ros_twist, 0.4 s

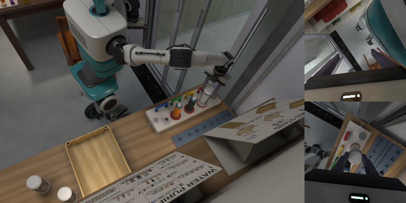R 415 -558 184, 0 1 -100, 17 -99 -1, 57. L 242 -39 228, 0 0 -100, -84 54 -1, 128. Base. Camera -350 -848 1164, 39 36 -85, 78 -62 9

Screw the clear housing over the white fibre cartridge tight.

right_twist: {linear: {x: 0.000, y: 0.000, z: 0.000}, angular: {x: 0.00, y: 0.00, z: 0.00}}
right_gripper: {position: 0.068}
left_twist: {linear: {x: 0.000, y: 0.000, z: 0.000}, angular: {x: 0.00, y: 0.00, z: 0.00}}
left_gripper: {position: 0.128}
cmd_vel: {linear: {x: 0.000, y: 0.000}, angular: {z: 0.000}}
